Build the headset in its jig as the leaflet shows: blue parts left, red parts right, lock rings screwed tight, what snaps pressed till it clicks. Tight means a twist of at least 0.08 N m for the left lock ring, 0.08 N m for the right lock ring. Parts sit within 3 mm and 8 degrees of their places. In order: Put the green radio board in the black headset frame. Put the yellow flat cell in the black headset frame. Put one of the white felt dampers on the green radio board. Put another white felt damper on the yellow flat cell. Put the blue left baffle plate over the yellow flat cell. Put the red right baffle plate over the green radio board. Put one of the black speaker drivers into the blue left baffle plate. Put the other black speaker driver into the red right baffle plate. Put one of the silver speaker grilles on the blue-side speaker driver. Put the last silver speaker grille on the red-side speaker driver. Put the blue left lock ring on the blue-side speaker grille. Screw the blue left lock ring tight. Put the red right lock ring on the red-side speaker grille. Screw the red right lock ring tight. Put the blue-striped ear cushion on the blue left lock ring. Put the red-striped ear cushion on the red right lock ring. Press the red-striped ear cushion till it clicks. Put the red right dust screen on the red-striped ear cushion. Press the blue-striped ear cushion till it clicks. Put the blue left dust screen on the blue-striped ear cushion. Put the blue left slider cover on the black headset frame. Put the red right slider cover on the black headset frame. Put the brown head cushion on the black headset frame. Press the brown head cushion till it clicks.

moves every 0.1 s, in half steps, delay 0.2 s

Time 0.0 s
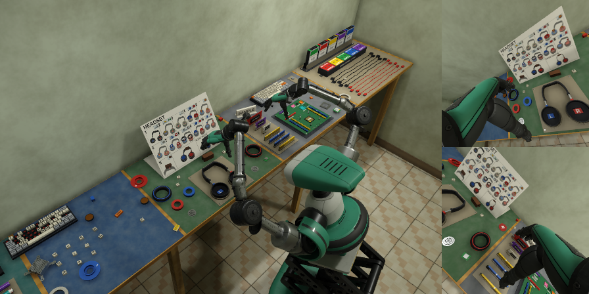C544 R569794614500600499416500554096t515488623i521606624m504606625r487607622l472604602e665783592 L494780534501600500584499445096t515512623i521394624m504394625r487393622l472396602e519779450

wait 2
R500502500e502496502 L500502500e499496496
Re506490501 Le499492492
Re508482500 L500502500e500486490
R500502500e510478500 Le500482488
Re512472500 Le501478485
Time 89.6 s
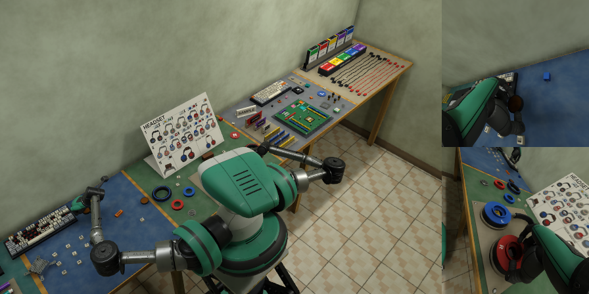C544 R518850558491600500400491505026t516519606i516576606m507545563r490543556l478542551e619797518 L343844500500600500595500469021t517478607i517429608m506455563r490457556l478458551e397789412

R500528500
R500530502
hold
hold
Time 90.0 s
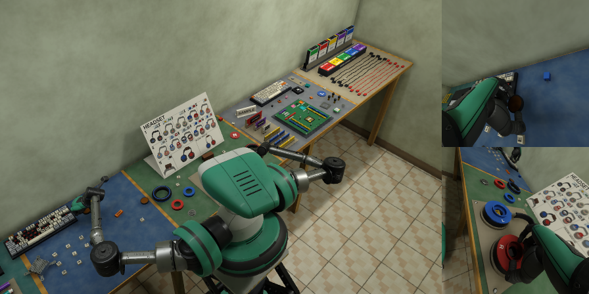C544 R518850558492600501400492505026t516519606i516576606m507545563r490543556l478542551e619797518 L343844499500600500595500469021t518478607i517429608m506455563r490457556l478458551e397789412

R500532500496500501500
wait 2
R500524500t501505499i501493500
R500516500t500502500i500498500
R500508500t500499500i500501500
R500502500i500501501
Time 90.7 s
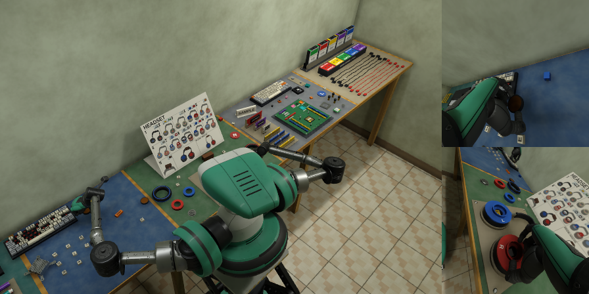C544 R518850558492600500400492505026t516519606i516576606m507545563r490543556l478542551e619797518 L343845500500600500595500469021t518478607i517429608m506455563r490457556l478458551e397789412

R500500500t500498500
R500496500i500501501
R500490500i500500499
R498482498
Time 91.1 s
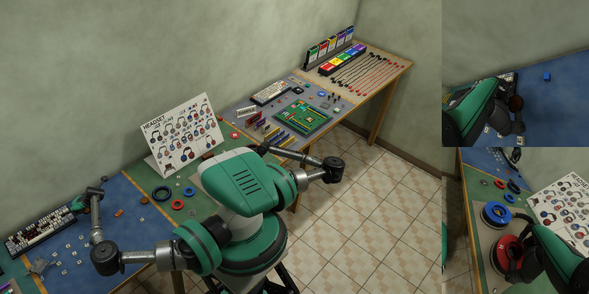C544 R518850558492600499400492505028t517518606i516577607m507545563r490543556l478542551e619797518 L343844500500600500595500469021t518478607i517429608m506455563r490457556l478458551e397789412

R487472496500502500500t500498500i499500500m500499503r500499502l500499501
R472466493500504500500i500501501m500499506r500497503l501498505
R442474485500508498500r500498506l500499504
R416486477502512498500i500501501m500500506r500499504l501498504
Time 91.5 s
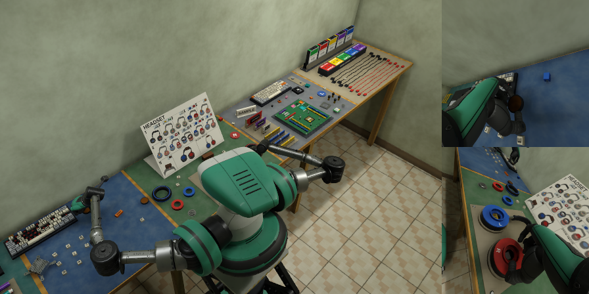C544 R516845557492600499401492506029t516517607i516578606m507544566r490541558l478540552e618796520 L343844500500600500595500469021t518478607i517429608m506455563r490457556l478458551e397789412

R397496471502514498500t500499500m500500506l501499504
R389498470500516500500r500500502l501499504
R384500469500516500500
R384500469500516498500r500500502e381452600
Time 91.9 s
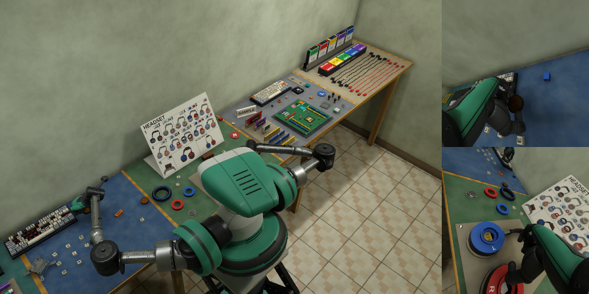C544 R496843552494600500401494515030t516516607i516579607m507543573r490540562l479539558e607788538 L343844500500600500595500469021t518478607i517429608m506455563r490457556l478458551e397789412

R384500469502516498500r500500502e370448588
R384500469502516500500e358450570
R384500469500516500500r500500502
R384500469500516500500 Lt500493498
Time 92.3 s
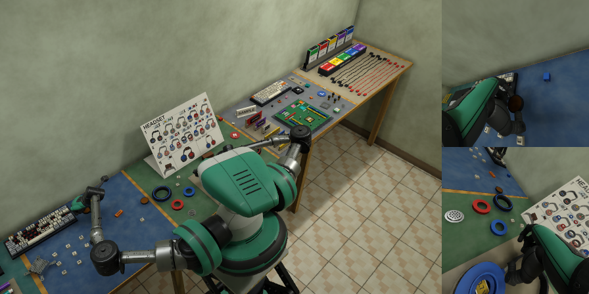C544 R473844545496600500403496526030t516516607i516579607m507543574r490540564l479539559e580778556 L343844500500600500595500469021t518478607i517429608m506455563r490457556l478458551e397789412

R384500469500516500500
R384500467500516500500e359490506
R384498467500518500500e360490492
R384498469500518500500e364496479
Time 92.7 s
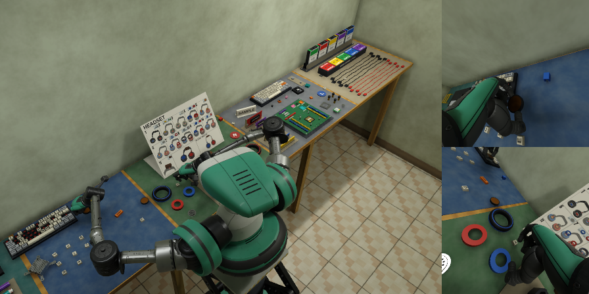C544 R449844538497600499407498536030t516516607i516579607m507543574r490540566l479539559e551775561 L343844500500600500595500469021t518478607i517429608m506455563r490457556l478458551e397789412

R384500469500516498500e372504469
R387502471500516498500e380506460
R389508470500516500500
R395516471500514500500
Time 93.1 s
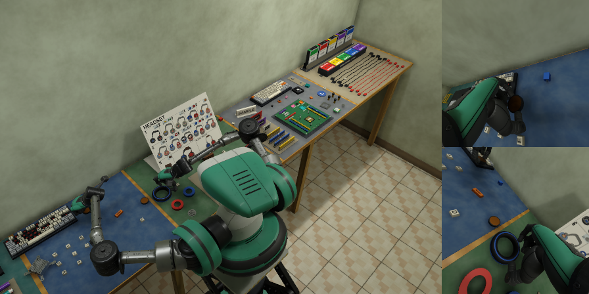C544 R425844531499600499412499547030t516516607i516579607m507543574r490540566l479539559e524774555 L343844500500600500595500469021t518478607i517429608m506455563r490457556l478458551e397788412

R414520478502512500500
R438518485502510500500
R466512494
hold
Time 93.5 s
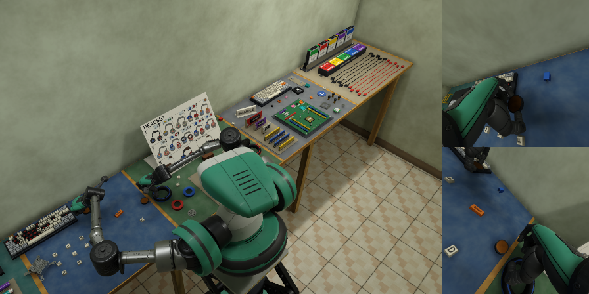C544 R407848526500600499416500554030t516516607i516579607m507543574r490540566l479539559e506779545 L343845500500600500595500469021t518478607i517429608m506455563r490457556l478458551e397789412

hold
hold
hold
hold
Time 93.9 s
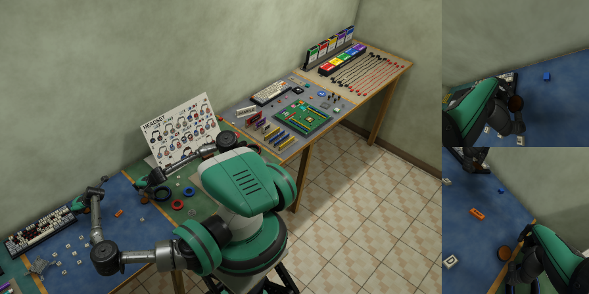C544 R406848526499600499416500555030t516516607i516579607m507543574r490540566l479539559e505780544 L343844500500600500595500469021t518478607i517429608m506455563r490457556l478458551e397789412

R499510494t500501500i500499500
R496520491e490504492
R494532489
R494536491
R499534492
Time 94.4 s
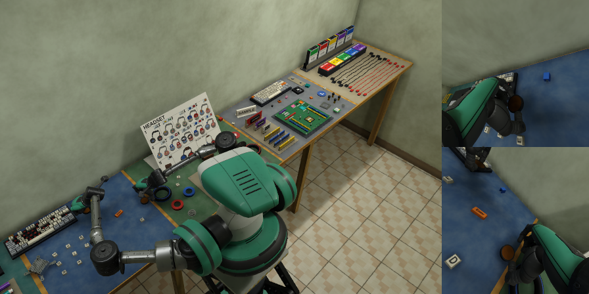C544 R405852525499600499416500555029t516517607i516578607m507543574r490540566l479539559e503781543 L343844500500600500595500469021t518478607i517429608m506455563r490457556l478458551e397788412

R500524498
R500512502502500500500
hold
hold
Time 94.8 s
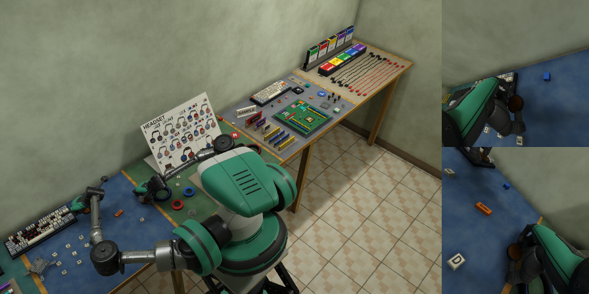C544 R405858524500600500416500555029t516517607i516578607m507543574r490540566l479539559e502784542 L343845500500600500595500469021t518478607i517429608m506455563r490457556l478458551e397788412

hold
R502500498t500506499i500495500
R502502498
Ri500495500
Ri500495500
R500500500t500498500i500499500
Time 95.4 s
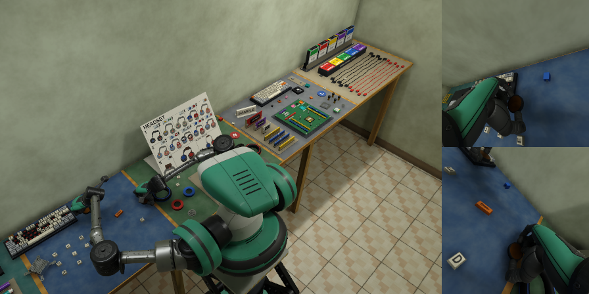C544 R405858523500600500416500555022t516521606i516574607m507543574r490540566l479539559e502785542 L343845500500600500595500469021t518478607i517429608m506455563r490457556l478458551e397788412

Rt500501500i500497499m500500498r500500498l500501499
Rt501504499i501495498m500500497r500500497l501500497
Rm500500497 Lt499493498i501507497
Rt501507499i501494499m500500497r500500497l501500497
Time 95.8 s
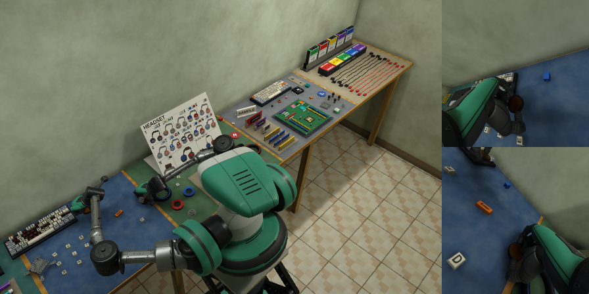C544 R405858523500600500416500555022t516521606i517572607m507543572r491540564l479539558e502785542 L343845500500600500595500469021t518478607i517429608m506455563r490457556l478458551e397788412

Rm500500497r500500497
Rm500500497l500500498
Ri501494498m500500497r499500497l500500498
R500494500
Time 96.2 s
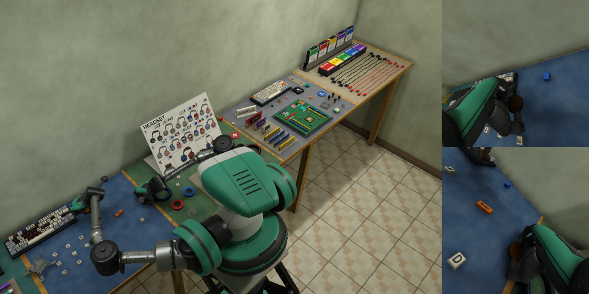C544 R405858523500600500416500555021t517522606i517571607m507544568r491540561l479539555e502785542 L343845500500600500595500469021t516478606i517429607m506455563r490457556l478458551e397788412

R500486500m500500497r500501497l500501498
R500462500
R502442500e507468505
R502436500t500506498m500501498r499501499l500501499e507466505
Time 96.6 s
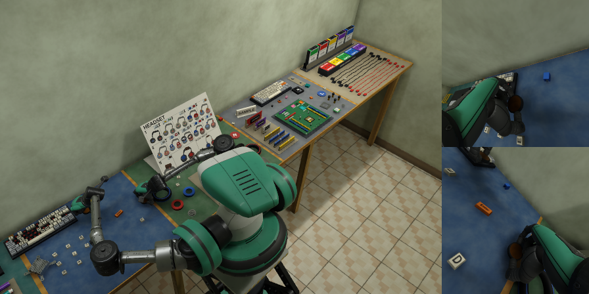C544 R405855523500600500416500555021t517522607i517571607m507544565r490541558l479540552e502783542 L343845500500600500595500469021t516478606i517429607m506455563r490457556l478458551e397789412

R502448500e507472503
R500470500
Rm500501499r500501499l500501499
hold
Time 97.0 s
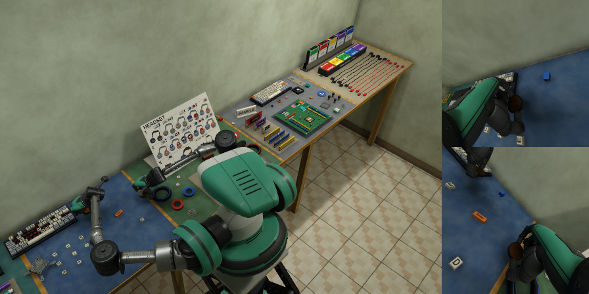C544 R405844524500600500416500555021t517522606i517571607m507545563r490541557l478541552e504777543 L343844500500600500595500469021t516478606i517429607m506455563r490457556l478458551e397789412

hold
hold
B497495500
B492487500
R504498499498500500500 B485477500
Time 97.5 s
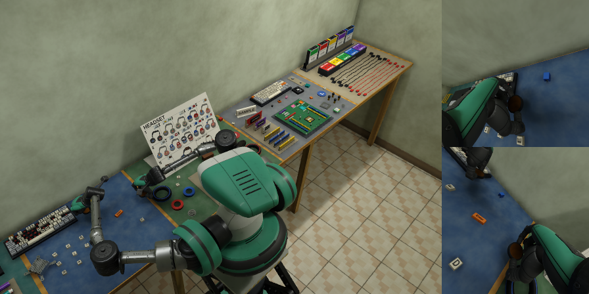C544 R405845524500600500416500555021t517522606i517571607m507545562r490542556l478542551e504777543 L343845500500600500595500469021t516478606i517429607m506455563r490457556l478458551e397789412

B480469500
B475462501
B472456501
B470453501
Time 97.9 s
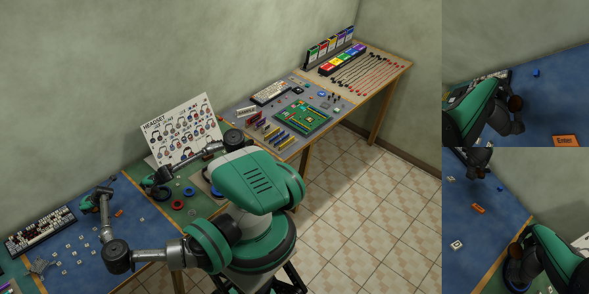C544 R419845526500600499416500555021t517522606i517571607m507545562r490542556l478542551e518778545 L357845502500600500595500469021t516478606i517429607m506455563r490457556l478458551e411789414

B470452500
B470452500
R500498500 B471455500
B474459501
